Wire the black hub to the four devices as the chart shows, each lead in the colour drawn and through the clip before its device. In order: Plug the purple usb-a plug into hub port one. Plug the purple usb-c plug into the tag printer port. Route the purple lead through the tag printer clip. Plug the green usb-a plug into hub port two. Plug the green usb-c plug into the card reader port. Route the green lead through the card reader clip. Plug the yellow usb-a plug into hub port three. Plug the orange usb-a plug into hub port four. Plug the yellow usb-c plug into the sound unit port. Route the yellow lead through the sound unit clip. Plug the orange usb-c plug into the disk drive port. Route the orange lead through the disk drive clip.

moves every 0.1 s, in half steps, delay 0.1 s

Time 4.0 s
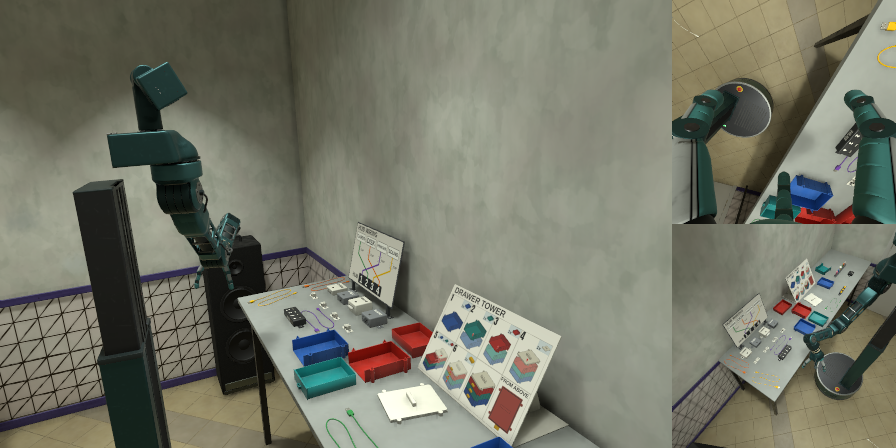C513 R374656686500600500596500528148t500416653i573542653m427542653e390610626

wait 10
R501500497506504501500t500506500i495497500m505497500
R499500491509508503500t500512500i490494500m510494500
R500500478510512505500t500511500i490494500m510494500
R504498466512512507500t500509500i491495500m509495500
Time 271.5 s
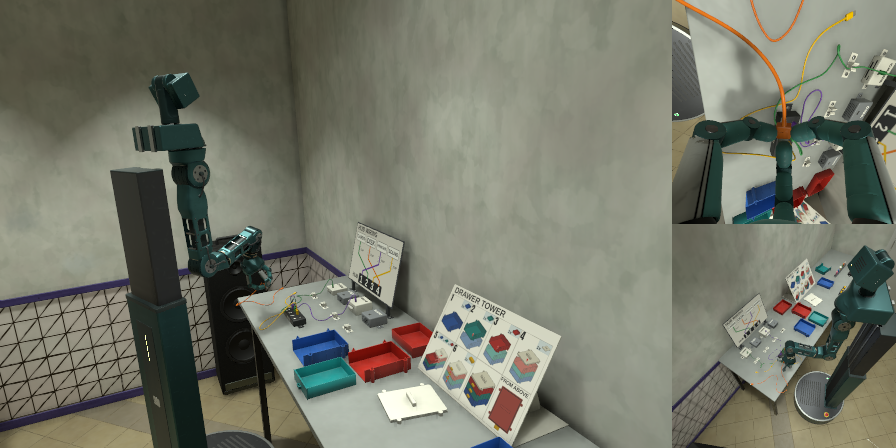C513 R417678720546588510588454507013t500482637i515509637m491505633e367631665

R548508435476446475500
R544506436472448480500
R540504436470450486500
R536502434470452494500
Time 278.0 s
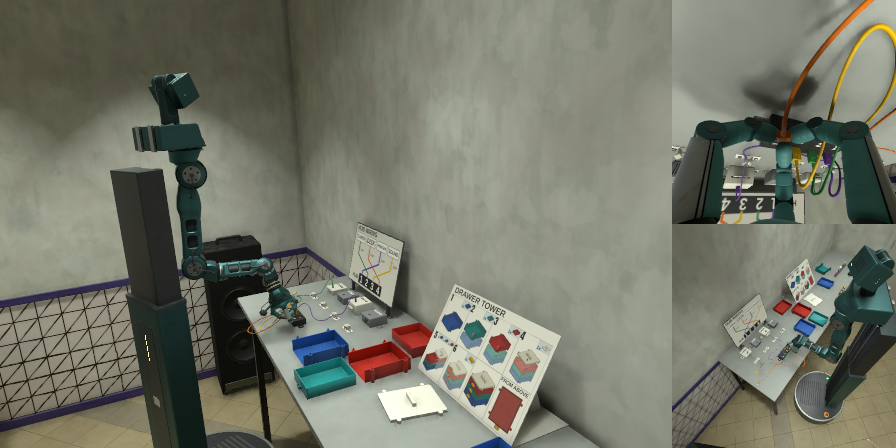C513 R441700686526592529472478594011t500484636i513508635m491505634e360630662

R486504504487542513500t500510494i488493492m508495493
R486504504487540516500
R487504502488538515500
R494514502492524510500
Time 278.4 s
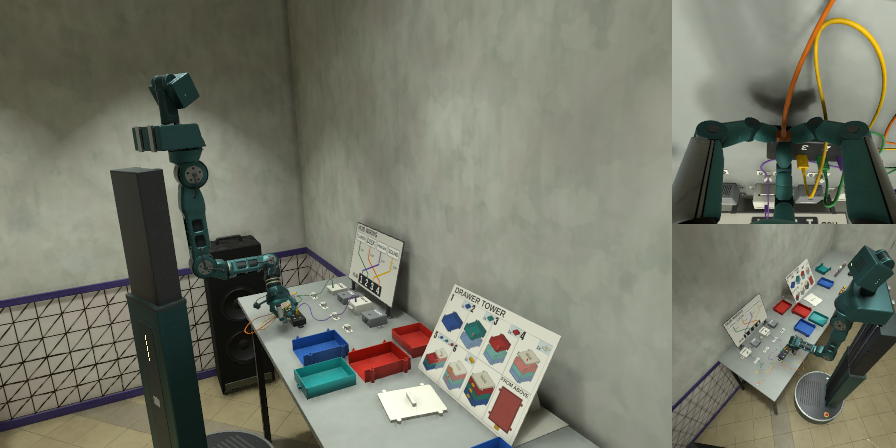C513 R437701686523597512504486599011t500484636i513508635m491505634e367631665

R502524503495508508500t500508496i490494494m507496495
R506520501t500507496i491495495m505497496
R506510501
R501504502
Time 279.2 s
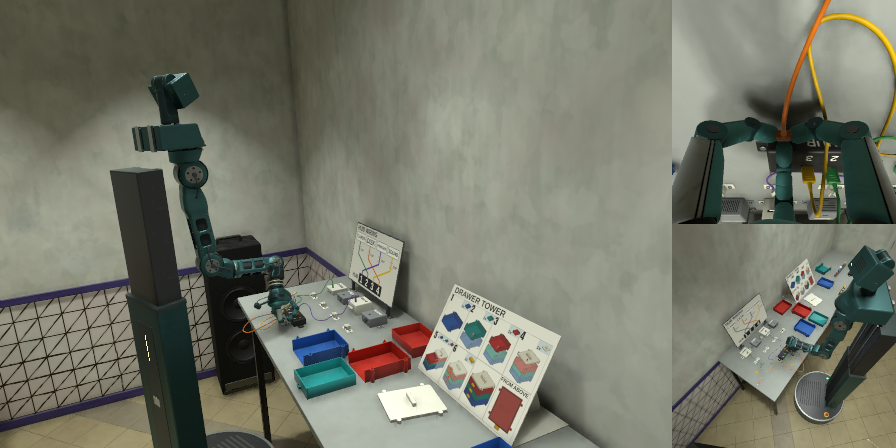C513 R438704686520598508512490599011t500484636i513508636m491505634e373631668

R504502502m508495493
R509500503
R510496505
R510494505
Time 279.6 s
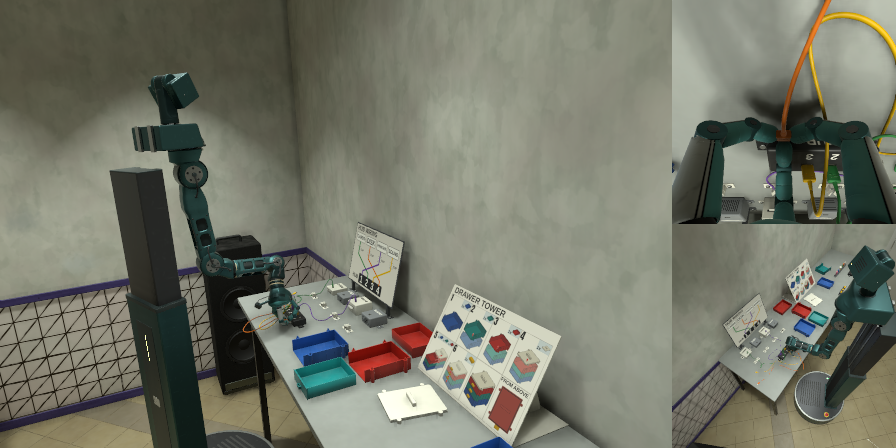C513 R439704687520598508512490599011t500484636i513508636m491505634e373630668

R509492503t500509495i489494493m507496495
R509490503t500508496i490494495m505497496
R509490503t500509495i489494493m507496494
R509492503t500510494i488493492m508496493
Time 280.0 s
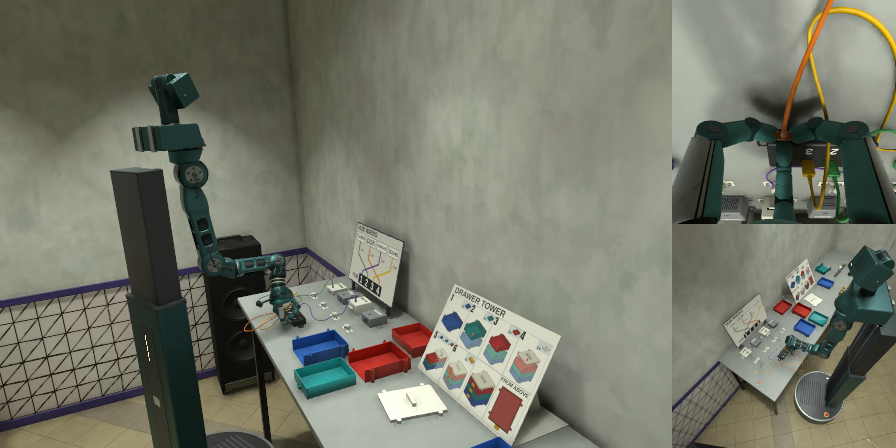C513 R439703687519598508512490599011t500484636i513508636m492505636e374630669

R510494505
R510494505
R512492507502500496500t500509495m507496493
R513492506i488493493
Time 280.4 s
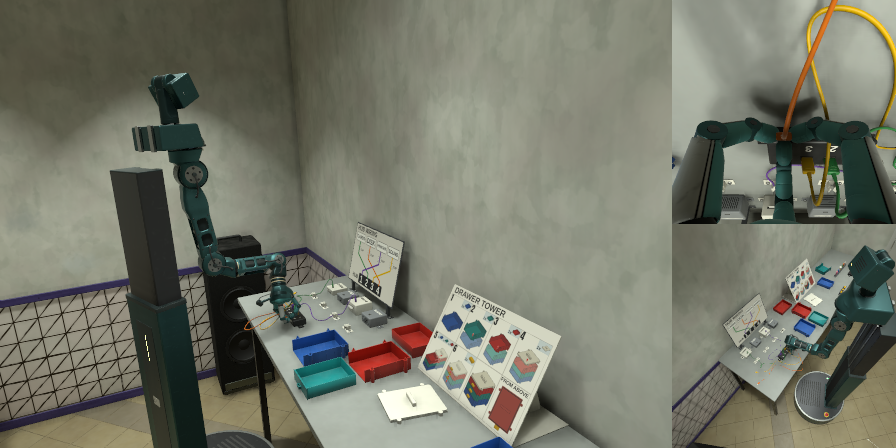C513 R440702687519598508512490599010t500484636i513508636m492505636e375630669

R513492506503500493500i489493493m506497493
R514492507503500493500t500508496
R513494506503500493500i489494493m503498497
R513494506503500493500m502499499
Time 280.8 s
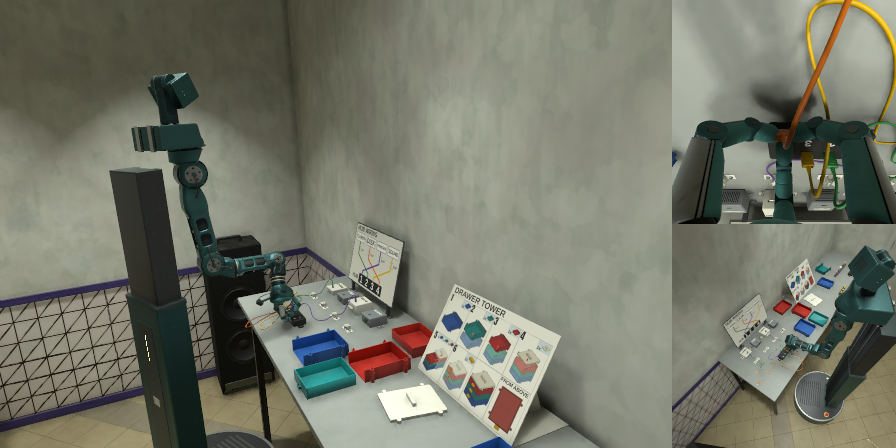C513 R440701687521597509512489599009t500484637i514508637m495503632e374630668

R513496506503500493500
R513496506503500493500i490494493m501500500
R512496504503500491500t500508496i490494494
R509494503506500487500t500507496i491495494m500500499
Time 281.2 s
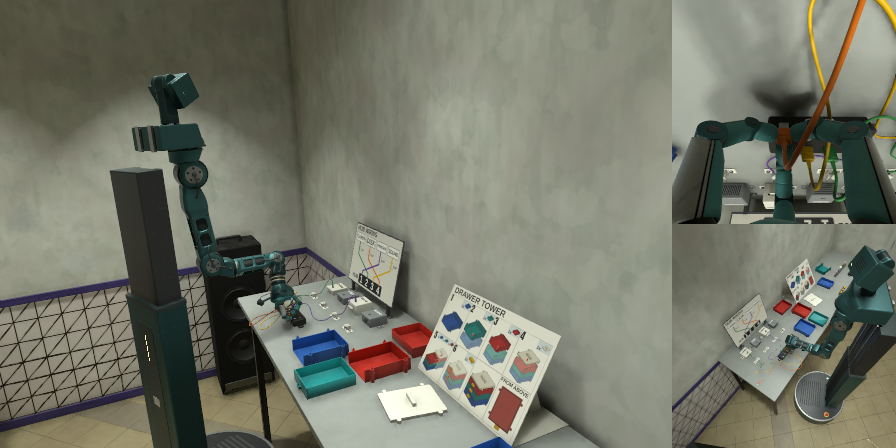C513 R442700688525596510511486598010t500484638i514508638m494503633e373631668

R507494503m500500499
R503492501t500507496i491495494m501500499
R501486502500500500500
R504482502498500504500
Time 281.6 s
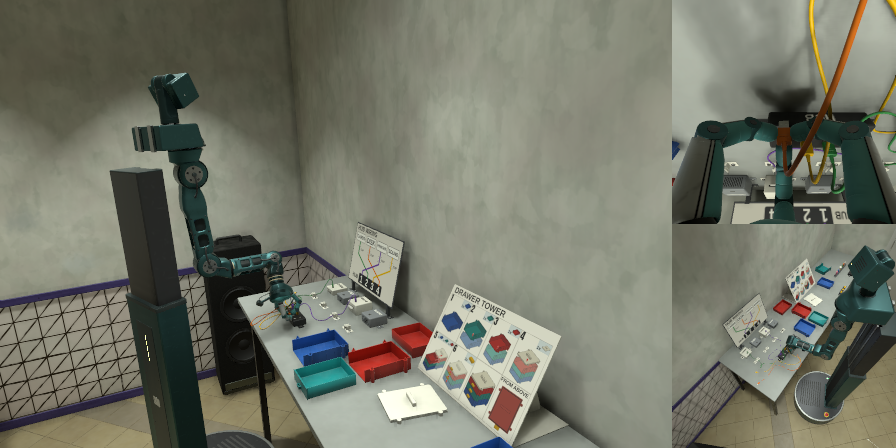C513 R442699688529595512511484598011t500484638i515508638m493504634e371631667

R513490506497498514500
R522500507496498527500t500505497i493496496m500500501
R527502511495498532500i494496496m499501501
R527502511494500535500
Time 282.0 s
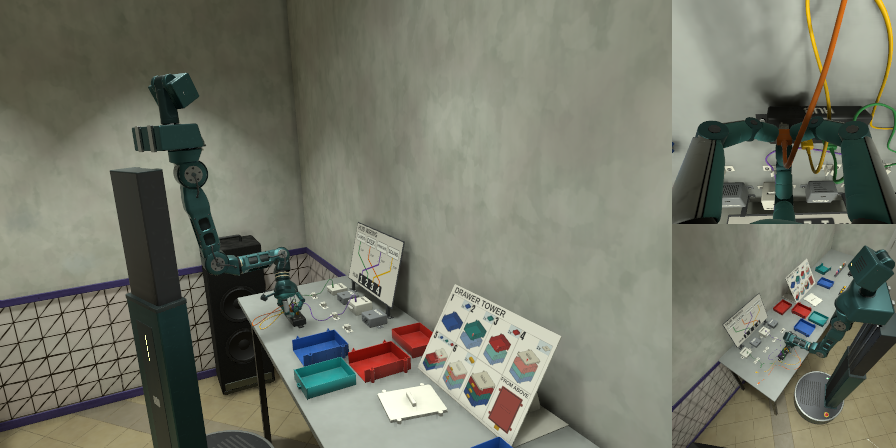C513 R445697689516598510511488599010t500484638i514508638m493504634e377630670

R527504511494500535500
R524502511495498529500
R513500506498498518500
Ri493496496
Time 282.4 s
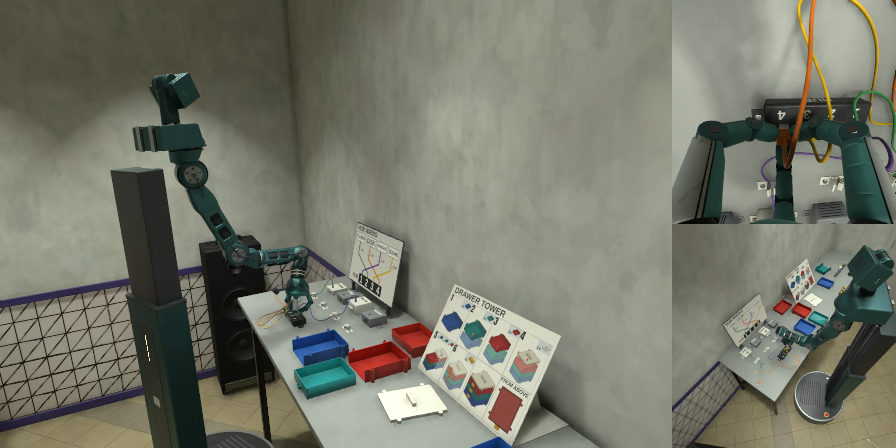C513 R449698691495600507513494599011t500484638i514508638m492504634e396625678

hold
hold
hold
R501500502
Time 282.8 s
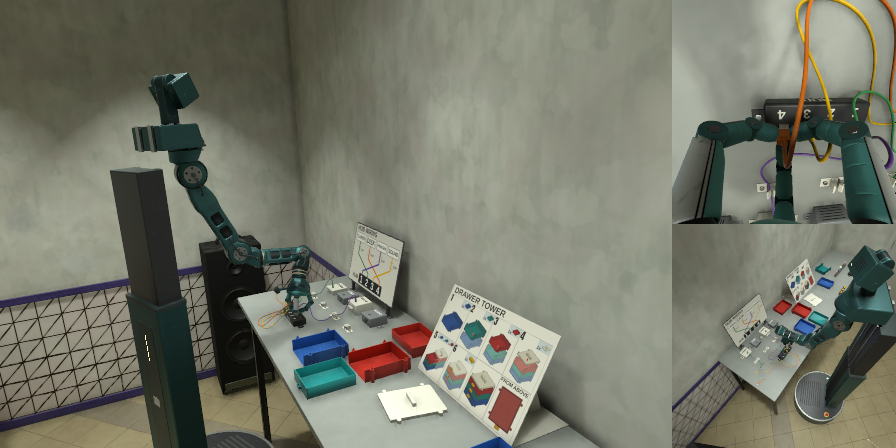C513 R449698691492599506512495599011t500484638i514508638m492504634e398624679

hold
hold
hold
R504500499498500516500t500507496i491495494m503498498
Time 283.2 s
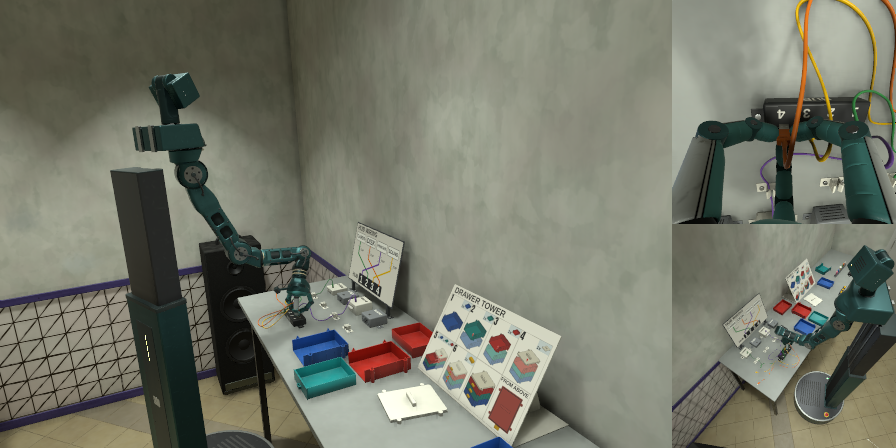C513 R450698692492599506513495599011t500484638i514508638m492504634e398624679

R509500499499500527500t500508495i489494493m505497497
R511502502500500522500t500509494i488493492m505497496
R508506505
R507506503m503498497
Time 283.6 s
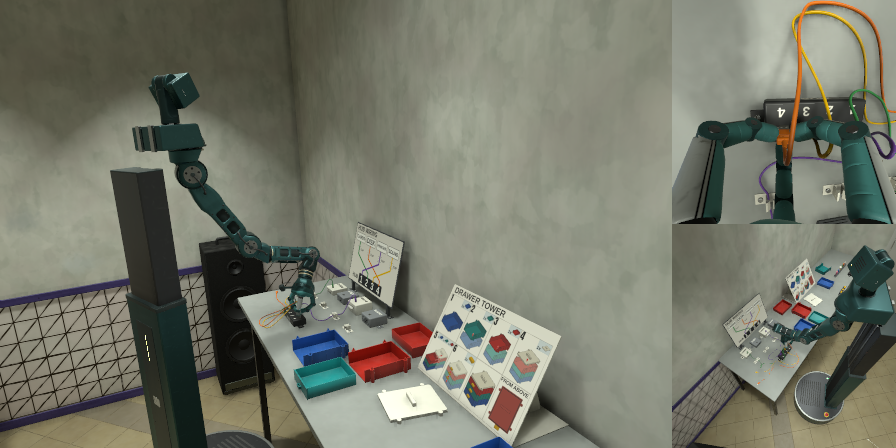C513 R451698692478597506513497599009t500485637i514508638m494503633e408619682

R503504501t500508495i489494493m503498498
R506502501
R508504502
R509504503m502499498
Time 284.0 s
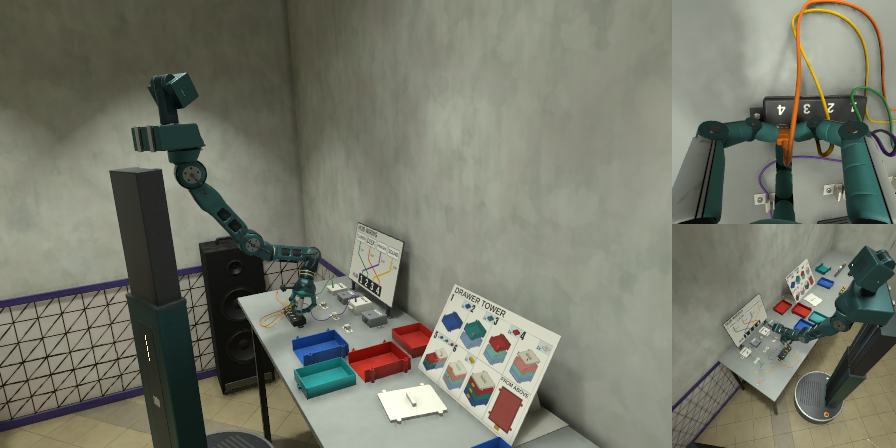C513 R452699692478597506513497599009t500485637i514508638m494503633e410617683

R509502503
R510502501
hold
R509504499
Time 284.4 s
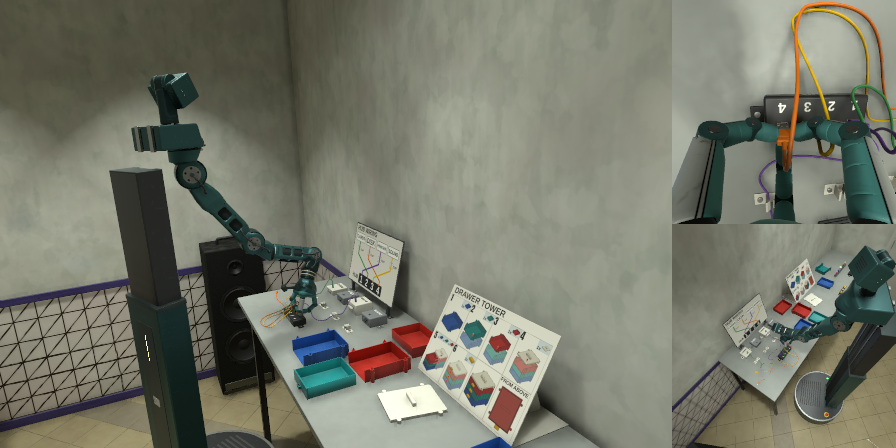C513 R452699692478597506513497599010t500485637i514508638m494504634e412616683

R509504496
hold
R509502496
Ri488493493m504498497
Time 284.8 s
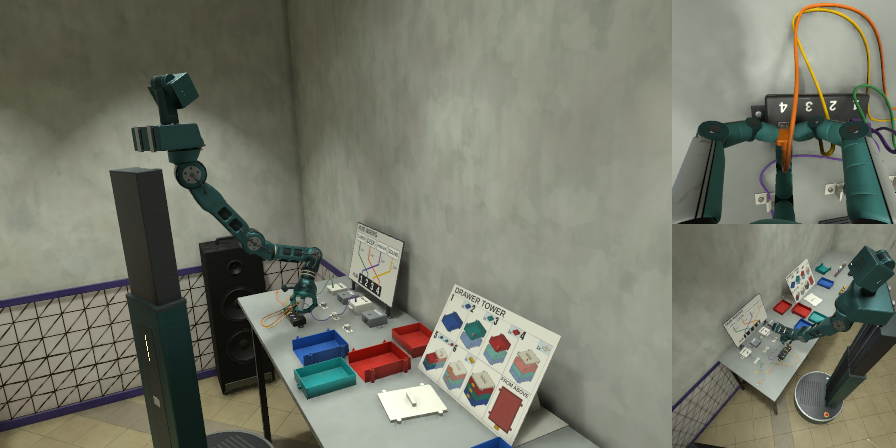C513 R452699692478597506513497599010t500485637i515509638m494504634e412616683

hold
hold
R504502499502502492500
R501502497504502488500
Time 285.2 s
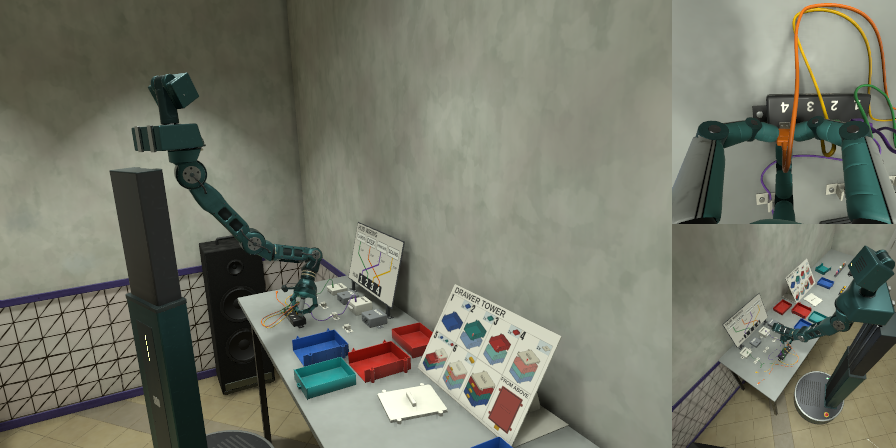C513 R453699692478597506513497599010t500485637i515508638m494504634e412616683

R502502496502500489500
R502502496499500491500
R503502498497502488500
R502502499495502484500
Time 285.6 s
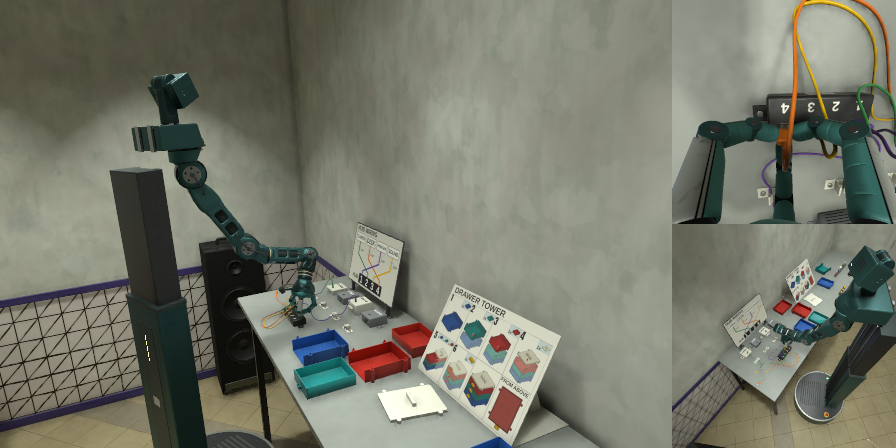C513 R452699691485599507513495599010t500485637i515509638m494503634e406620681

R500504500494502483500i489493493m502499498
R501506502492500481500
R499506503494500483500
R499508503494500487500
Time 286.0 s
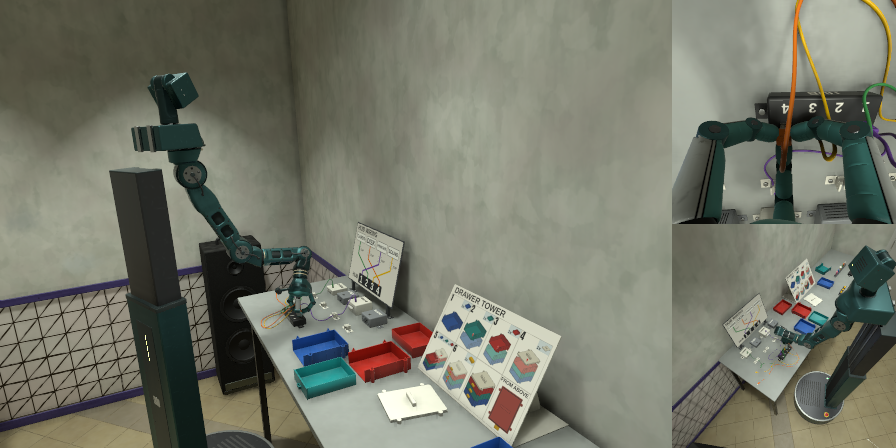C513 R452699691497600503513497599010t500485638i515508637m493504634e400623680

R499512503496500491500i488493493m504498497
R499514503497502492500t500509494
Ri487493493m505497497
R502514503498500497500m505497497
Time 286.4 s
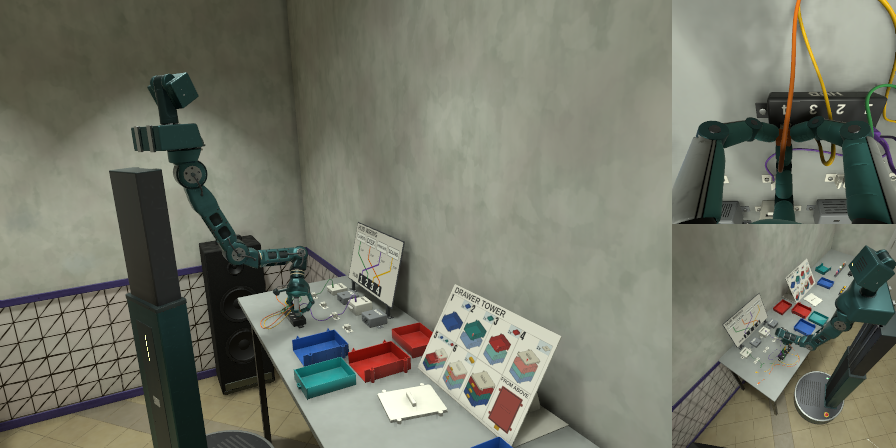C513 R451699691502600502514497599010t500485637i515508637m494503633e396625679

Rt500509494i487492492
R504506502
hold
hold
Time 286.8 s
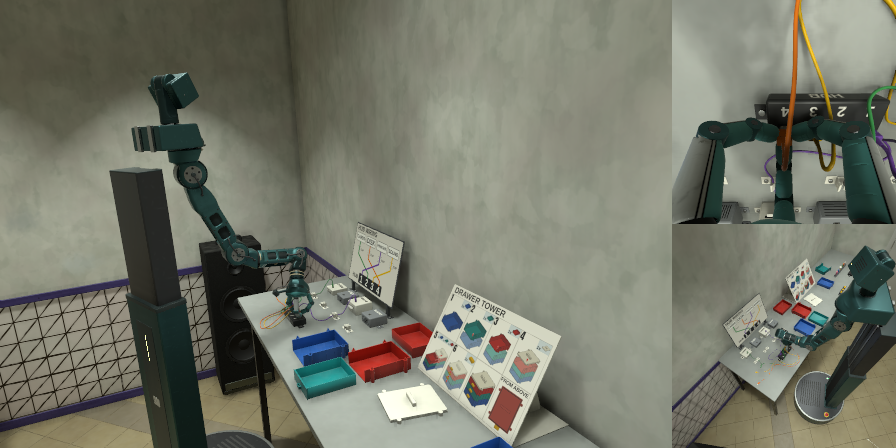C513 R451700691503600502513498599009t500485637i515508637m494503633e396625679

R505510504
R505514504
R505516504
R504518502500500500500
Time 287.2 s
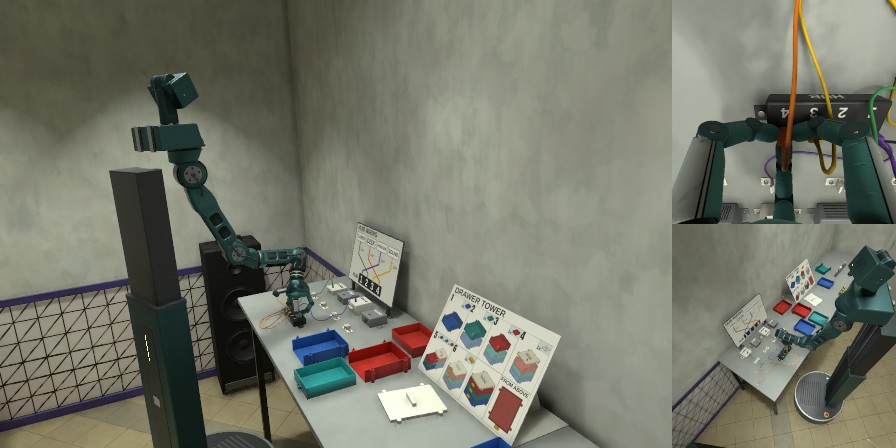C513 R451700691503600501513498599009t500485637i515508637m494503633e396625679

R505522504
R503524505t500511494i485491491m506497496
R503524505t500511493i484491490m507496495
R504522502t500512493i483490489m507496494
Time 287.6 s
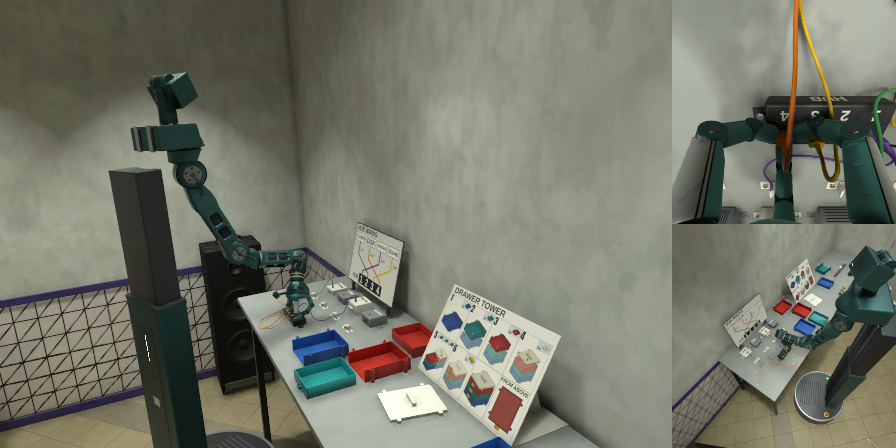C513 R451702692503600501513499599010t500485636i515509637m494503633e397624680

Rm508496494
R504520502t500513492i482490488m509495493
Rt500514492i481489487m510494492
hold
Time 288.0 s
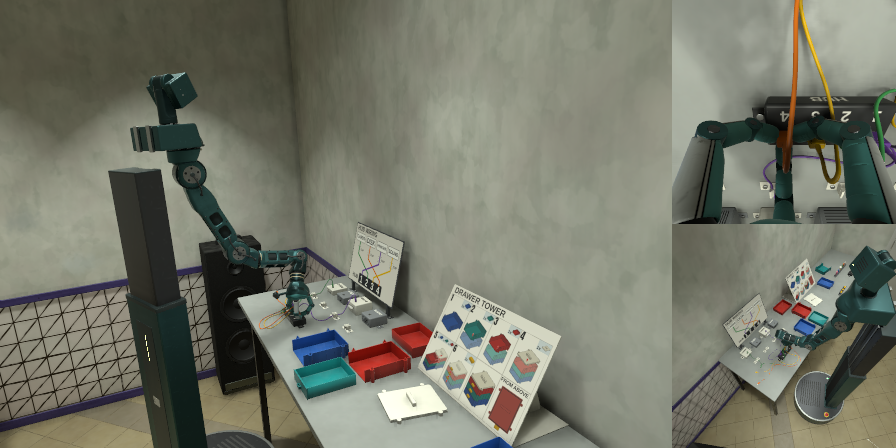C513 R451702692503600501513498599010t500485636i515509636m494503633e397624680

hold
R504516502509500503500
R504512502519502507500
R502508503515502505500
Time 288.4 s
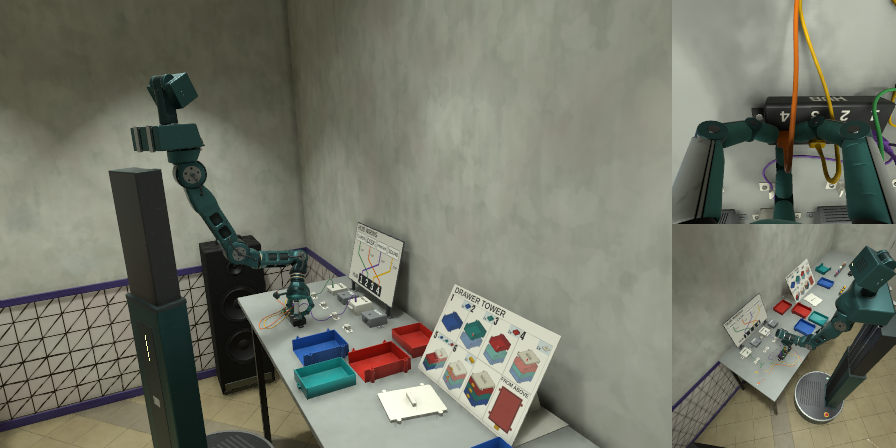C513 R451702692501600505513495599010t500485636i515509637m494503633e397624679

R503504505506500501500
hold
R503504505t500513492i482489487m509495492
Rt500513493i483490488m508495493
